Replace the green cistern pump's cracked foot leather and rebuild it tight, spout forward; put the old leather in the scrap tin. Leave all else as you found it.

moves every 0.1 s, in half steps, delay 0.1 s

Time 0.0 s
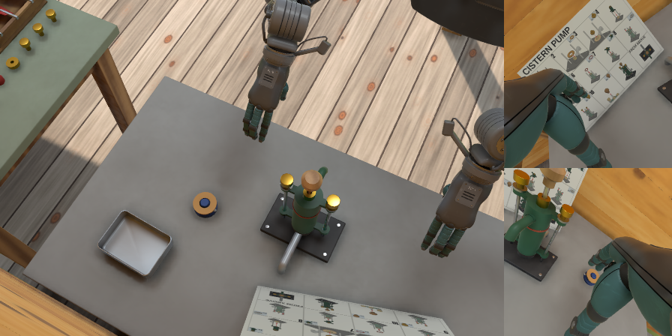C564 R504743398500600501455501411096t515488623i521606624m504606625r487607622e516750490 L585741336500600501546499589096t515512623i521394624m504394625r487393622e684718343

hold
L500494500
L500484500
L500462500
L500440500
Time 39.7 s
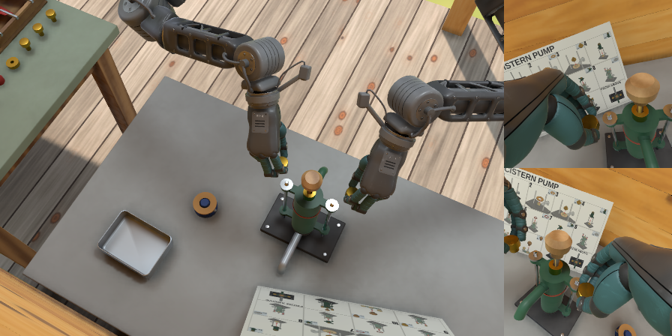C564 R507737370528595491470500404020t515530624i524563625m507566625r490543555e431718454 L547736350471595506522500598020t515470624i524437625m507434625r490457556e653714402

R477536561500534500500 L560534515500534500500
R481554548500526500500 L551554511500526500500
R483578540502514500500 L540576509500514500500
R488596525e491530540 L525596505
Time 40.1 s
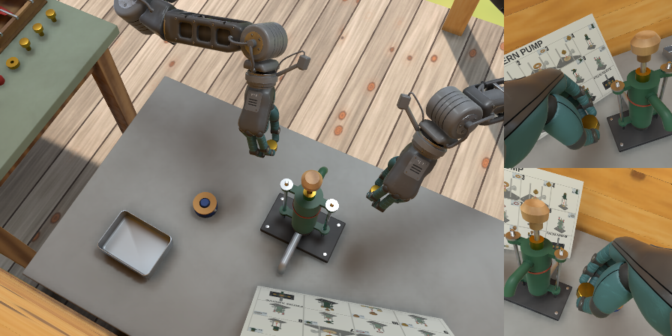C564 R503746382526595485451500413020t515530624i524563625m507566625r490543555e428724462 L559745353473596512542500591020t515470624i524437625m507434625r490457556e665710412

R496602511e498528533 L511604502
R498604500e505532528 L502606500500500500500
R500606498e509532525 L500606500
R500604498e512532520 L500604500
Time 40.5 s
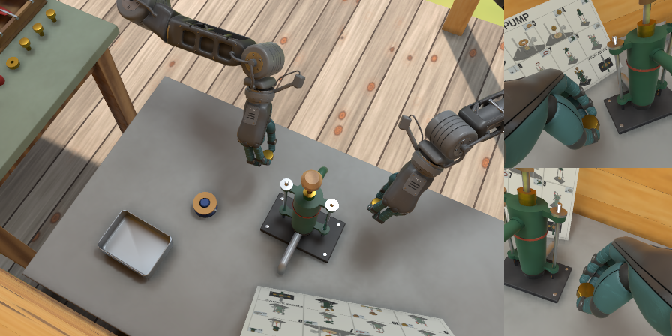C564 R502768384526595486450500413020t515530624i524563625m507566625r490543555e429730468 L561767354473595513543500590020t515470624i524437625m507434625r490457556e664715415

R500598500e514530518 L500598500
R500580500e513524514 L500580498
R500560500e510518510 L500560498
R500538498e507512505 L500538500
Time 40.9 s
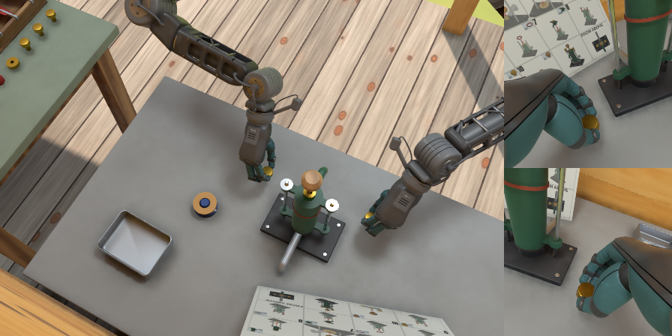C564 R502786384526596486450501413020t515530624i524563625m507566625r490543555e431735471 L561786354473595513543500590020t515470624i524437625m507434625r490457556e661722416

R500524500t503517495e505508503 L502524500
R500510500e502502502 L500510500
hold
L500500498
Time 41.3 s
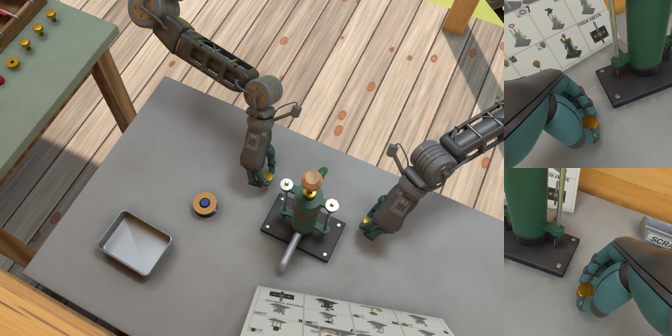C564 R502791384526595486450500413020t516530624i524563625m507566625r490543555e432736472 L561790354473595512543500590020t515470624i524437625m507434625r490457556e661723416

hold
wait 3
R498498498
hold
Lt503482494m499508497
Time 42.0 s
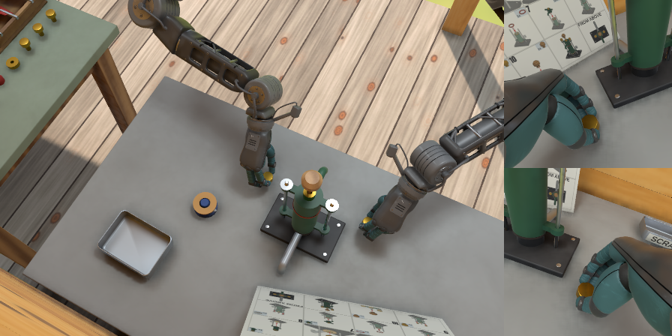C564 R502791384526595486450500413020t516530624i524563625m507566625r490543555e432736472 L561790354473595512543500590020t515470624i524437625m507434625r490457556e661723416

hold
hold
R500500500
R500502500 L500500500
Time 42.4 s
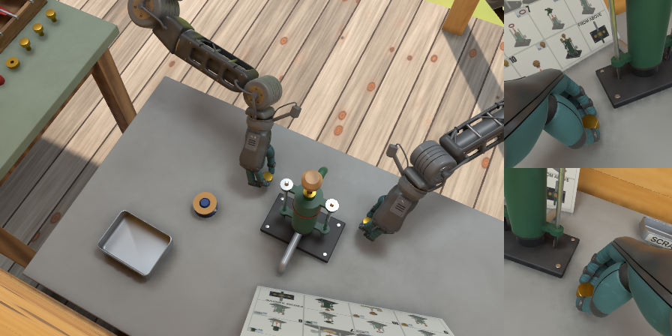C564 R502791384526595486450500413020t516530624i524563625m507566625r490543555e432736472 L561790354473595512543500590020t516470624i524437625m506434625r490457556e661723416

hold
R500502500 L500502500
R502502500t501517495i498492498
R502504500
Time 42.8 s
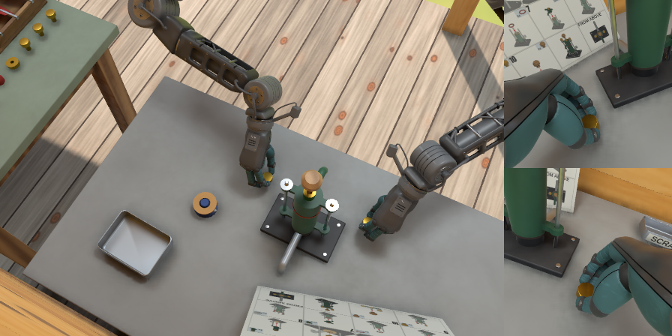C564 R502791384526595486450500413020t516530624i524563625m507566625r490543555e432736472 L561790354473595512543500590020t516470624i524437625m506434625r490457556e661723416

hold
hold
Lt501483495
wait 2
Re505508505
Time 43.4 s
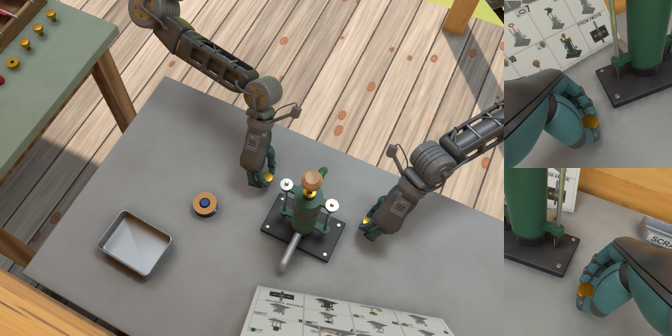C564 R502791384526595485450500413020t516530624i524564625m507565625r490543555e432736472 L561790354473595512543500590020t516470624i524437625m506434625r490457556e661723416

Re514524518
Re524538528
Re529544533
Re533544534
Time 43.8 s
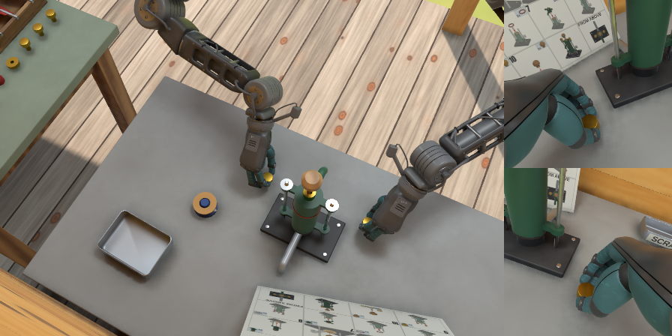C564 R502791384526595486450500413020t516530624i524564625m507565625r490543555e436743477 L561790354473595512543500590020t516470624i524437625m506434625r490457556e661723416

Re535544534
Re537540532
Lt500483495
hold
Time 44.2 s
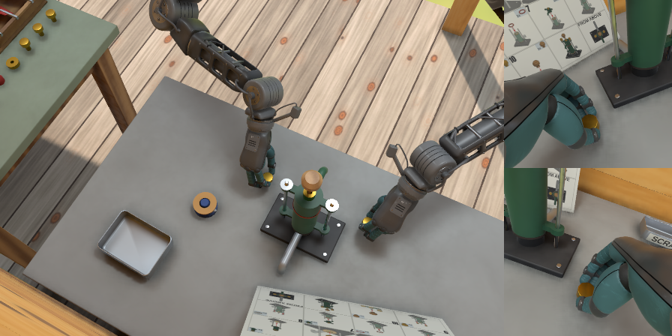C564 R502791384526595485450500413020t516530624i524564625m507565625r490543555e442750482 L561790354473595512543500590020t516470624i524437625m506434625r490457556e661723416

R498504500 L498502500
hold
Rt500516495
R500500500
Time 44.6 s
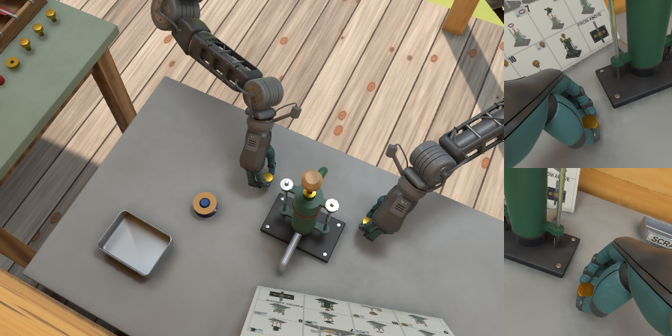C564 R502791384526595485450500413020t516530624i524564625m507565625r490543555e442750482 L561790354473595512543500590020t516470624i524437625m506434625r490457556e661723416

hold
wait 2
R500500500
hold
hold
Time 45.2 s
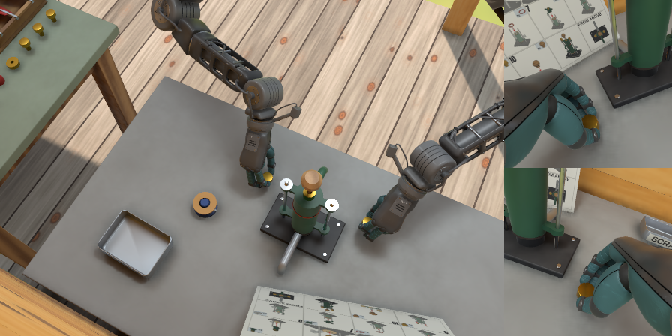C564 R502791384526595485450500413020t515530624i523564625m507565625r490543555e442750482 L561790354473595512543500590020t516470624i524437625m506434625r490457556e661723416

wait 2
Rt500508498i499496499m500496499 Lt500491498i499505499m500504499
Rt501500500i500499500m500499500 Lt500501500i500501500m500501500
Rt500498500i500502500m500502500 Lt500502500i500498500m500498500
Rt500496500i500504500m500504500 Lt500504500i500496500m500496500
Rt500494500i500508500m500508500r500499503 Lt500507500i500491500m500492500r500501502
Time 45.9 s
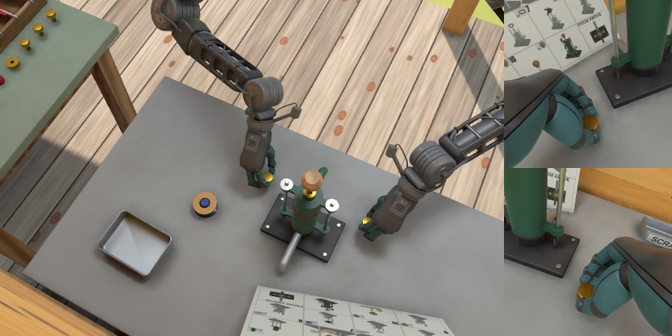C564 R502791384526595485450500413024t515527624i524565626m507567625r490543555e442750482 L561791354473595512543500590024t516472624i524435626m506433625r490457556e661724416

Rt500494500i500508500r500498506 Li500491499m500492500r500501505
Rt500496500i500505500m500503500r500497507 Li500495499m500497500r500501505
Ri500501500r500498506 Li500499500m501501500r500501505
R500494500r500500505 L500492500r500501505
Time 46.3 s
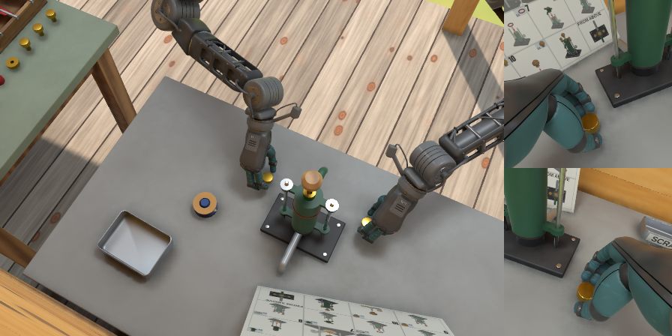C564 R502791384526595485450500413037t515521624i524573625m507573625r490540562e442750482 L561791354473595512543500590038t516479624i524427625m506426625r490458560e661724416

R500484502r500500503 L500480500t499500500r500501504
R500460498 L500458500r500501503
R499432494r500500501 L496434499r500501502
R496426489495500493500t500488500i500512500m500512500 L491420496505500505500t500506500i500494500m500494500
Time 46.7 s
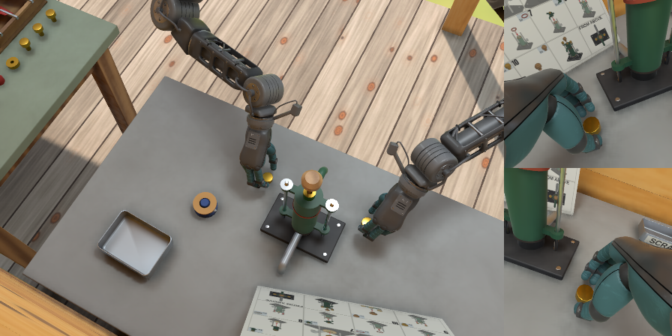C564 R502786384526595485450500413036t515521624i524572626m507573625r490540566e441749481 L561785354473595512543501590037t515479624i524427625m507428625r490459565e662721416

R495448487488500480500t500481500i500519500m500519500 L482420493511500516500
R492472489484500470500 L476428490515502528500
R491482487484498468500e476492535 L470434489518502531500
R493482483482498467500e478492533 L467434488520500533500
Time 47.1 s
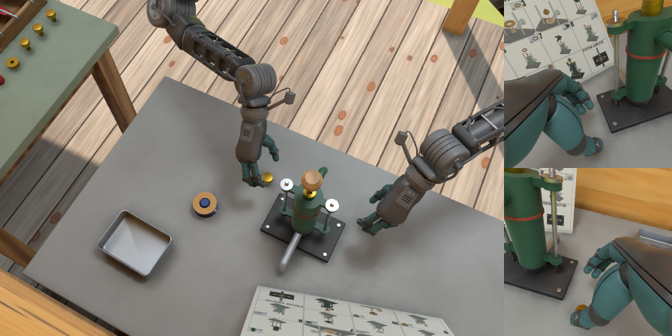C564 R501775381540589478450501413071t515504624i524590626m507590625r490540566e438747485 L557769353461590520543499590048t515484624i524422626m507422625r490460566e663717414

R492482477482498467500 L465434486518500533500
R492484479481498465500 L467436488518500531500
R494484481482498467500 L469438488518500531500
R494484479482498467500 L467436488520500533500
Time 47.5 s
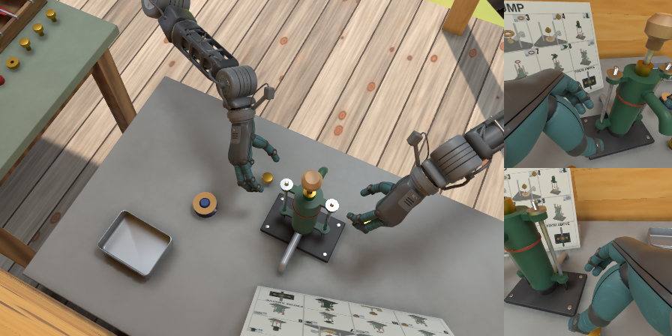C564 R501771376560573468452501412074t515502624i524591626m507592625r490540566e435747491 L549754351442575531543496590048t515485624i524421626m507422625r490460566e660718411

R494482477482498467500 L467438486520500533500
R492484479481498465500 L465438488518500533500
R492486479481498465500 L465438488518498531500
R494486479482498467500 L468440490518498531500
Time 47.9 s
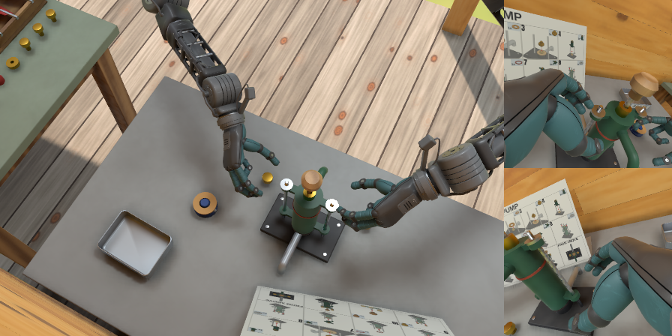C564 R500767371576552461453501412074t515502624i524591626m507592625r490540566e435747494 L541740348426555540545494589048t515485624i524421626m507422625r490460566e656721409

R496484478482500467500 L468444490518500529500
R496484478482500467500 L474456491515500524500
R496488480484498470500 L483470495509500517500e486506492
R497490482487498476500 L491484498504500509500
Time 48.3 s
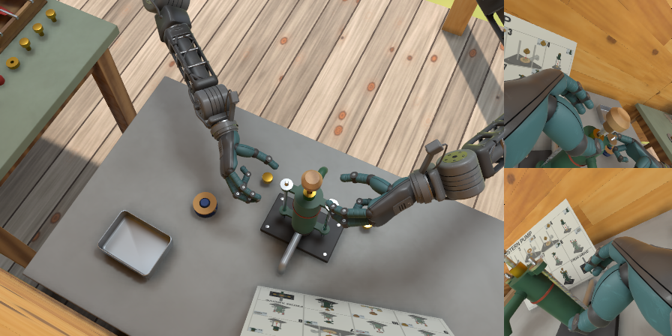C564 R499763367585527456454500411074t515502624i524591626m507592625r490540566e435747492 L535729346418535545545492589048t515485624i524421626m507422625r490460566e651725407

R498492488491500483500
R499496494494500491500 L500498500
hold
R498500500500500498500 L500500500
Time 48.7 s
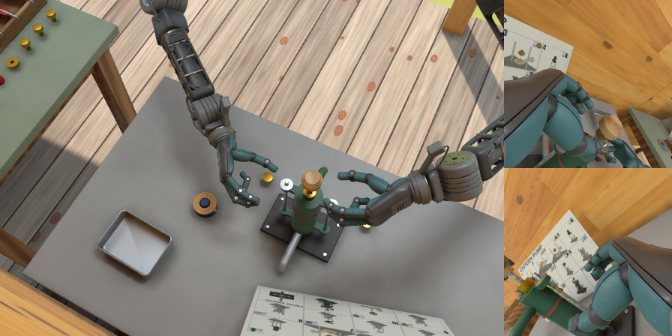C564 R499761365588516455455500411074t515502624i524591626m507592625r490540566e434746490 L534728346417532546546492589048t515485624i524421626m507422625r490460566e651725407

hold
R500500500
Ri500501500
Rt500497500i499505500m499502500r500499505
Rt500492500i499510500m499507500r499501525
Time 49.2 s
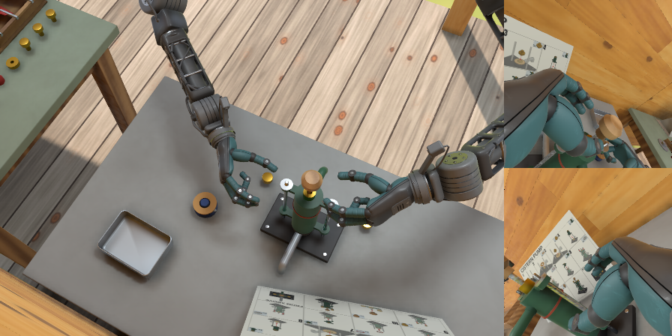C564 R499761365588515455454500411075t515502624i524591626m507592625r490540566e434746490 L534728346417533545546492589048t515485624i524421626m507422625r490460566e651725407

Rt500488499i498512499m498512500r498527550
Rt500489499i498510499m498512500r498554550
Rm498508500r498564530
Rr499539507
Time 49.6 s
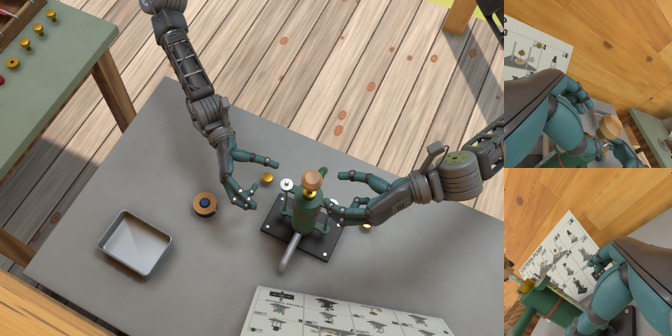C564 R499761365588515455454500411096t515489623i521605624m505604626r488575621e434746490 L534728346417533545546492589048t515485624i524421626m507422625r490460566e651725407

Rr500520498
Rr500507498
R507500497t500511502i500488501m500489500r500491499 L496502503t500495500i500502500m500502500
R517502493r500489500 L487504507t501483498i499508499m499507499r500500498
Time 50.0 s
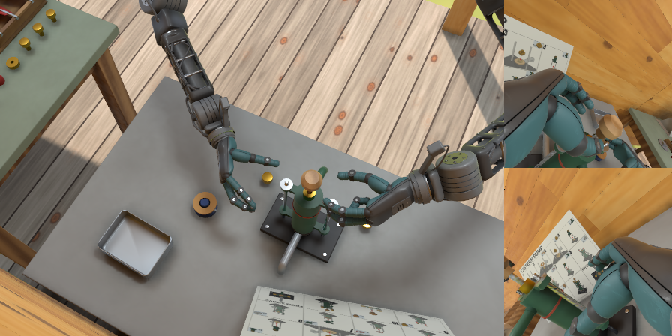C564 R499761365588515455454500411096t515488623i521604625m504606626r487605622e434746490 L534728346417533545546492589048t515485624i524421626m507422625r490460566e651725407

R535506483t500510501i500489500m500489500r500489500 L474510513t500492499i500504499m500503499r500500499
R554510473t500503500i500498500 L459516520t501481496i499511498m499510498r500500498
R563512468t500502500i500499500m500496500 L453520523t500508501i500498501m500498501r500500501
R560512470t500502500 L457516522
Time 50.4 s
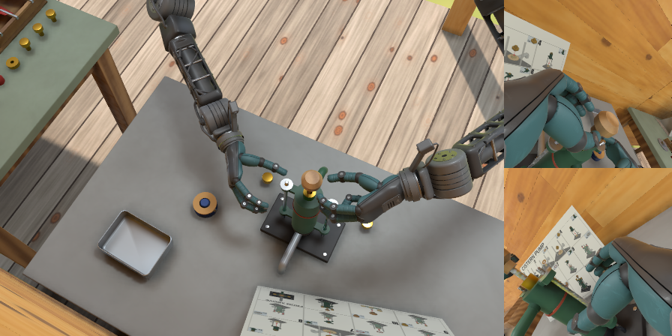C564 R507762360588515455455500411078t515499625i521592626m504593626r487593622e443752485 L528730349417533546546492589025t516469622i523430624m506429624r490460564e648727406

R550510474t500504501i500498500m500499500 L463514521t499514502i501494501r500500502
R543508478t501520500i500489500m500495499 L463514519t500507501i501497500
R539506480t500504500i500498500m500498500 L469514518t500502500i500499500
R534506483t500517499i500491500m500494499 L474508513
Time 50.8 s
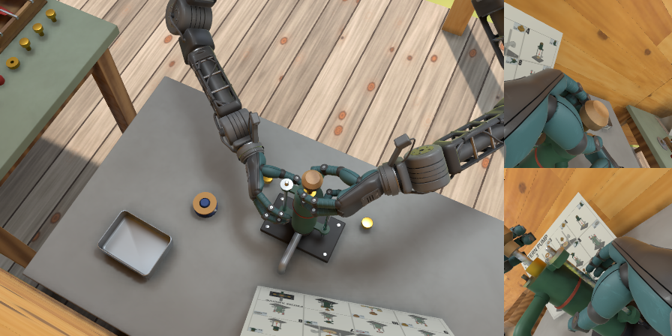C564 R518764355588515455455500411063t516510626i521586626m504590625r487592622e453756481 L520733354417532546546492589043t515483624i524424625m506425625r490460566e645729405

R522504490t499490499i500506500m500503501 L483506509t500499500
Rm500503500
R502500500t500487499i500508499
Rt500494499i500503499
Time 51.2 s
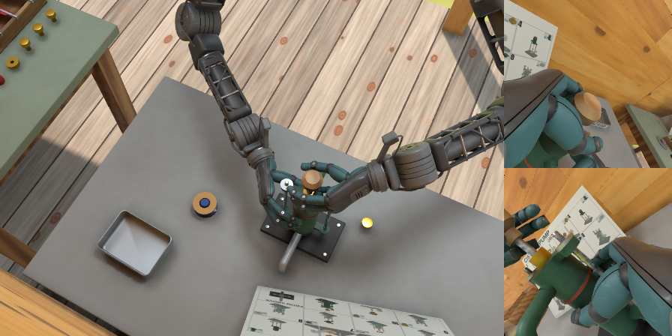C564 R521765353588515455455500411070t515505625i521590626m504591625r487592622e456757479 L517734355417533546546492589043t515482624i523424626m506425625r490460566e643729405

Rt500503500i500497500m500495500r500495500 Lt500495500i500506500m500505500
Rt500505500i500494500
Rt500506500m500495500r500495500 Lt500495500i500506500m500505500
Rt500504500i500496500m500495500r500495500 Lt500496500i500506500m500505500
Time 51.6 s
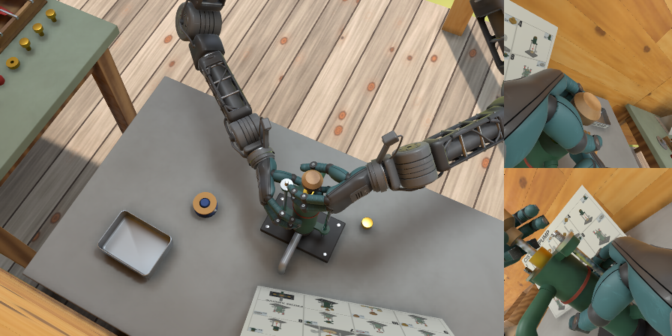C564 R522765353588515455454500411066t515506624i521587625m504587625r488588622e456757479 L517734355417533546546492589034t515478625i523429626m506429625r490460566e643729405

Rt500504500i500495500m500495500r500495500 Lt500496500i500506500m500505500
Rt500504500i500495500m500495500r500495500 Lt500496500i500506500m500505500
Rt500504500i500499500m500501500r500495500 Lt500495500i500506500m500505500
Rt500504500i500501500m500501500r500495500 Lt500495500i500506500m500505500
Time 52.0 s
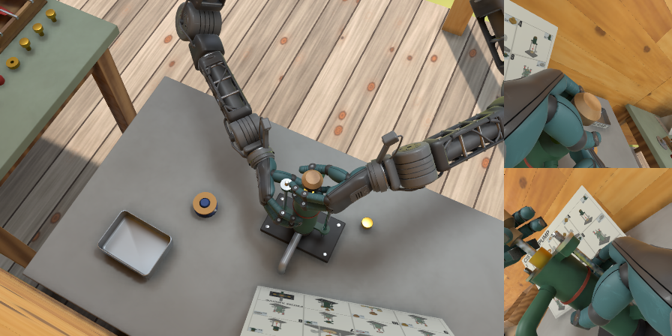C564 R521765353588515455454500411058t515510624i521583625m504583625r488582622e456757479 L517734355417533546546492589024t515474625i523436626m506435625r490460566e643729405

Rt500504500r500495500 Lt500495500i500506500m500505500
Rt500504500r500500499 Lt500495500i500506500m500505500
Rt500500499i500499500 Lt500495500i500501500m500505500
Rt501518497i500489499m500494499r500497500 Lt500499500i500500499m500505500
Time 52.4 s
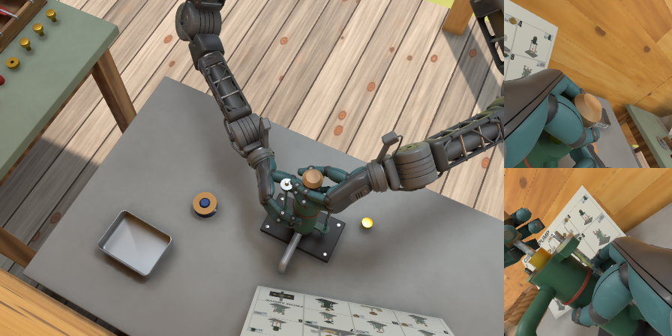C564 R521765353588515455455500411056t515513624i521585625m504584625r487582621e456757479 L517734355417533546546492589012t515468625i524442626m506441625r490460566e643729405

R500500500t503537490i500478497m500488498r500495500 Lm500505500
Rt505548482i499471494m500484496r500492500 Lt500501500m500505500
Rt505547483r501492499 Lm500505500
Rt505548481i499469493m501483496r501492499 Lt502481494i498509497m500507496r500500498
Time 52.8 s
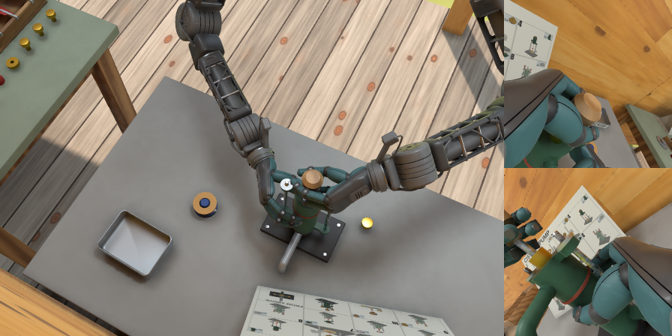C564 R521765353588515455455500411051t515517624i521582625m504582625r487581622e456757479 L517734355417532546546492589009t515468625i524441625m506447626r490460566e643729405

Lt504464483i497517493m499513491r500500497
Rr500492499 Lt507455472i496523488m498518486
Ri500470493 Lt506465478i496520490m499515489r500500497
Lt503477487i497517492m499511493r500500497
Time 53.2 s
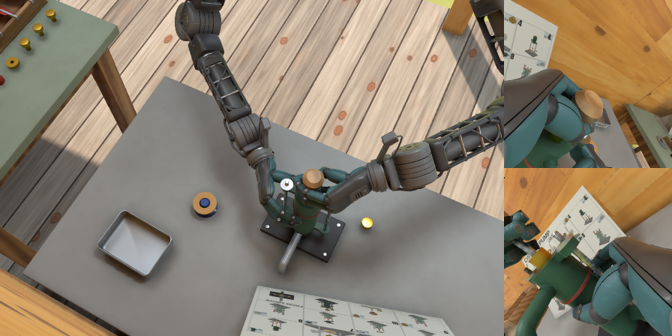C564 R521765353588515455455500411050t515516624i520582625m504582625r487581622e456757479 L517734355417532546546492589000t516452619i523447623m505455620r490460563e643729405

Lt502485493i497515494m500504498
Lt503481490i496517492m500503499r500500497
Lt503476486i498521489m500504497
Lt504473483i496522488m499506496r500499497
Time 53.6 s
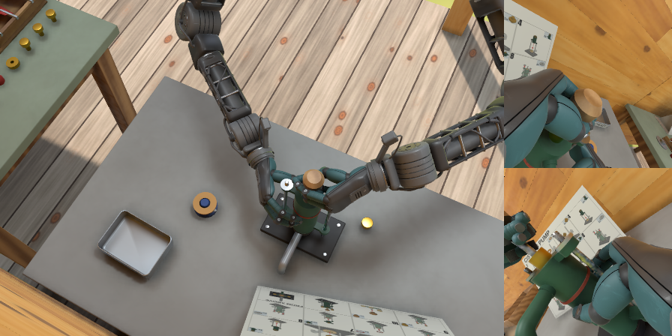C564 R521765353588515455455500411050t515516624i521582625m504582625r487581622e456757479 L517734355417532546546492589000t516452620i524447624m505459618r490460560e643729405

L502496498i494519490r500499497
L502490498500500500500t504473483i495521489m499507496
L502480498502500498500r500499498
L502462498504500497500i495522488
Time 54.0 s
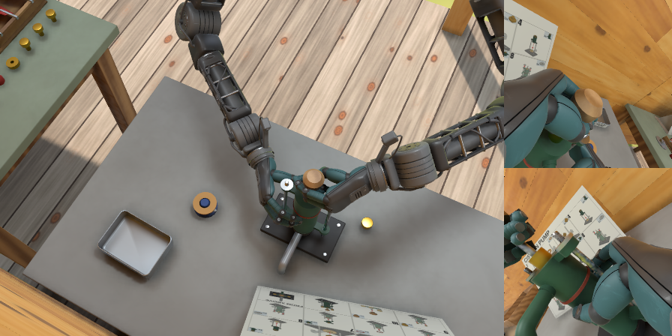C564 R521765353588515455455500411050t515517624i521582625m504582625r487581622e456757479 L517733356417532546546491588000t516451619i523448623m505461617r490459557e643729404

L504446497506500497500t504472483r500498499
L502430500507500497500m499506496
L502422500509500494500
L502428498507500495500i495522488m499507496e497462476
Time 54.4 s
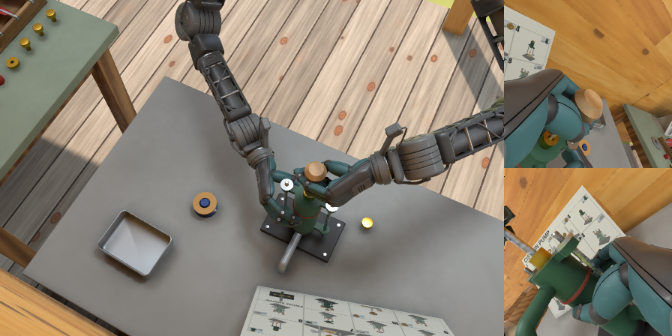C564 R521765353588515455455500411050t515517624i521582625m504582625r487581622e456757479 L517722356418531548545485588000t515451619i523448623m505461617r490457555e643723400

L502442498505500495500t504473484
L500458500504500497500
L500468502i495523487
L500472500m499507495
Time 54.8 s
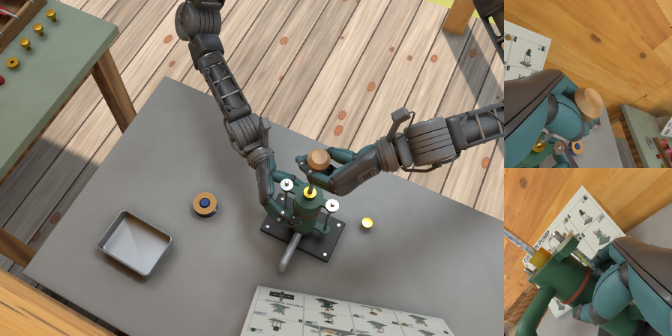C564 R521765353588515455455500411050t515516624i521582625m504582625r487581622e456757479 L517711355419532549545479587000t515451620i523448624m505462618r490457555e643718397

L500466498
L500466498i494523487
L502468500
L502468498i494523487
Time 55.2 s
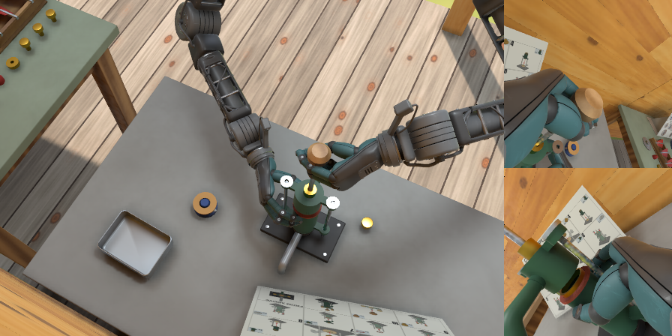C564 R521765353588515455455500411050t515517624i521582625m504582625r487581622e456757479 L517705356419531549545480587000t515451620i523449623m505462617r490457555e642717396

L502470498
L500466498
L502458500t507468478i495518490m499508495
L504448499
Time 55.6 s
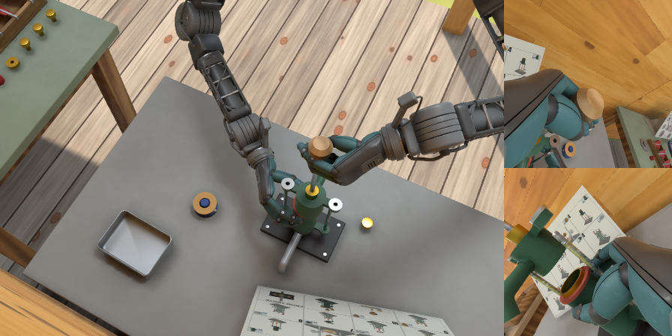C564 R521765353588515455455500411050t515517624i521582625m504582625r487581622e456757479 L517699356419531549545480587000t515450620i523451623m505462617r490457556e641714395

L506446497
L511454494i495520489
L517470491
L526486487
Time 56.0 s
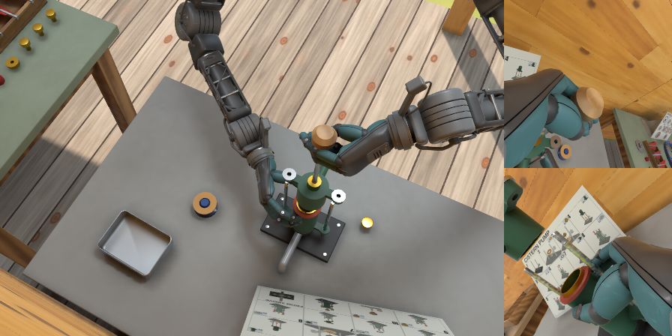C564 R521765353588515455455500411050t515517624i521582625m504582625r487581622e456757479 L519690355419531549545480587000t515449619i523449624m505462618r490457556e641711393

L533494482
L544496475
L552498472i495521489
L561498468e529492515
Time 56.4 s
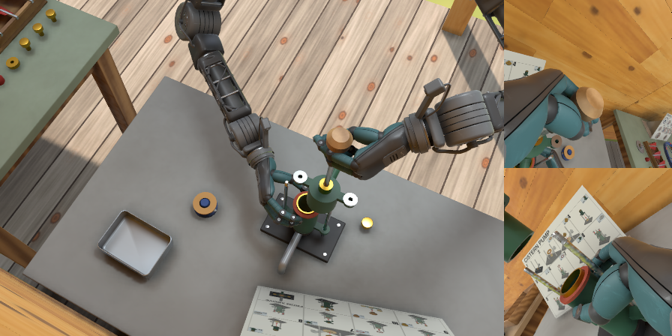C564 R521765353588515455455500411050t515517624i521582625m504582625r487581622e456757479 L526689351419531549545480587000t515449619i523449624m505462618r490457556e645711395

L567496467e532488516
L573496464i495522488
Rr501491499 L571498464
L565498465
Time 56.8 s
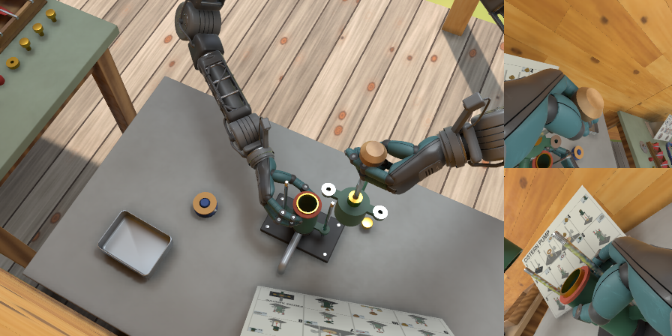C564 R521765353588515455455500411050t515517624i521582625m504582625r487581622e456757479 L540689344419531549545480587000t515449619i523449624m505462618r490457556e651709399

L557496469t506469479
L548496475
L539496480
L530498486
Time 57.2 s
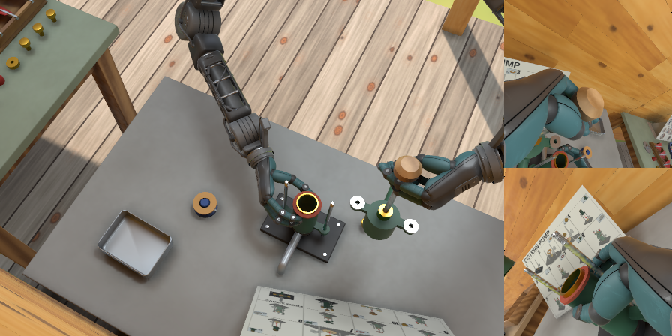C564 R521765353588515455455500411050t515516624i521582625m504582625r488581622e456757479 L551689338419531549545480587000t515449620i523449624m505462618r490457556e653709401

L520498488
L513498491
hold
hold
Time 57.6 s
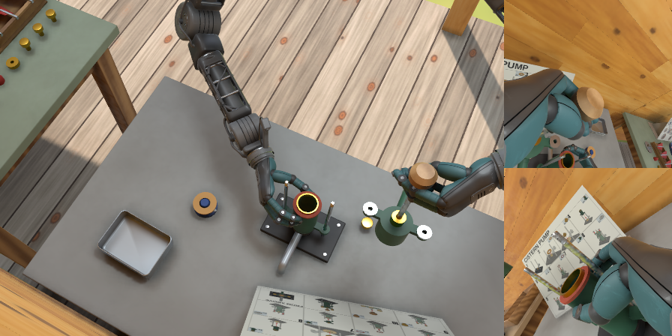C564 R521765353588515455455500411050t515516624i521582625m504582625r488581622e456757479 L555689336419531549545480587000t515449620i523449624m505462618r490457556e654709401

L502496500
hold
hold
hold
hold
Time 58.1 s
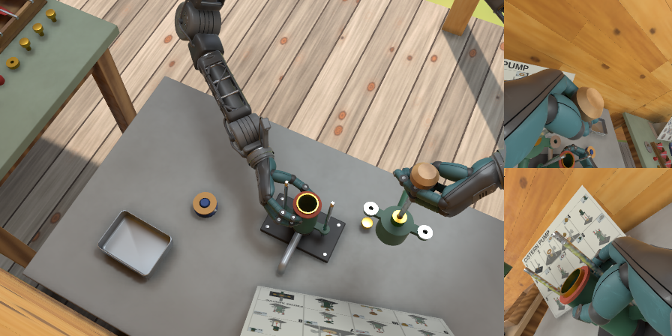C564 R521765353588515455455500411050t515517624i521582625m504582625r488581622e456757479 L555689336419531549545480587000t515449620i523449624m505462618r490457556e654709401

hold
R502492500
R500482498498500500500
R500472498
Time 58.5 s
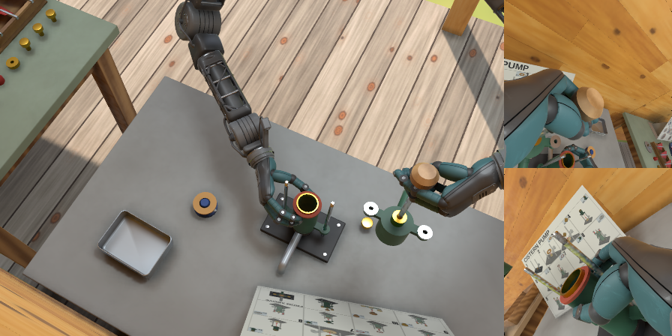C564 R521764354588516455455500411050t514516624i521582625m504582625r488581622e456757479 L555689336419531549545480587000t515449620i523449624m505462618r490457556e654709401

R500460498496500501500
R499452496
R499444496e500500498
R499430496498502500500e499498494
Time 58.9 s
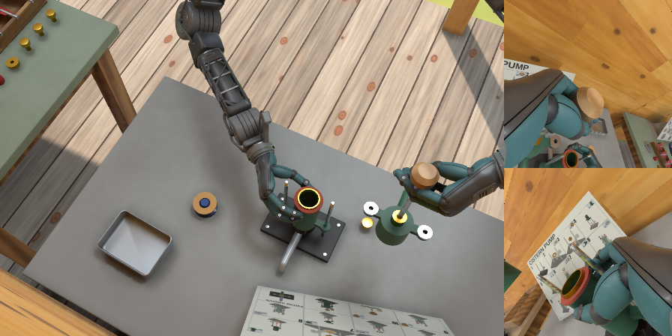C564 R522757354588515455455499411050t513516624i521581625m504582625r487581622e456757479 L555689336419531549545480587000t515449620i523449624m505462618r490457556e654709401

R499416496e498496490
R499408496e499494486 Li495522487
R499404496e499494482
R498404498t508549480m500484497r501491498e498492478 Lt506470480
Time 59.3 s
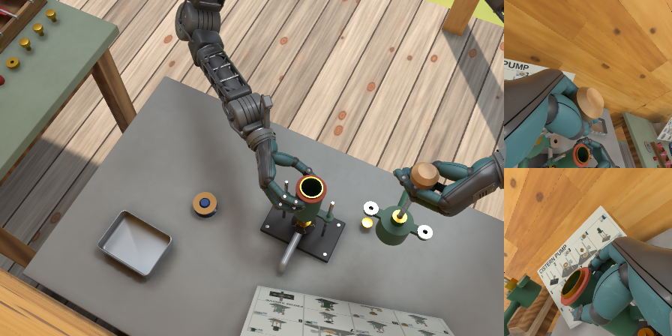C564 R522739354588516454454498411050t513516624i521581625m504582625r487581622e456756477 L555689336419531549545480587000t515449620i523450624m505462618r490457556e654709401

R498408498
R500418498 Li495521488
R502430498
R509442504
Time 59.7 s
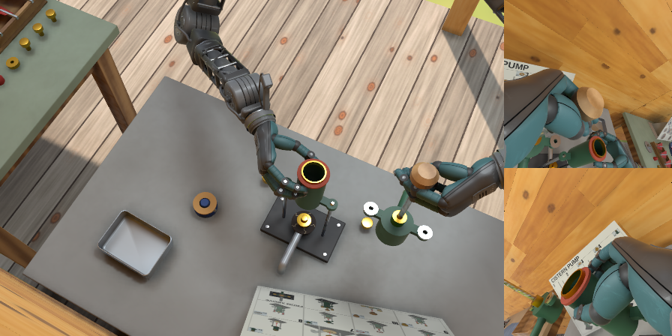C564 R522723353588515454454498411050t514516624i520581625m503582625r488580621e456754472 L555689336419531549545480587000t515449620i523450624m505462618r490457556e654709401

R521454512
R546474528
R567494544e544526518
R584506555e539524523
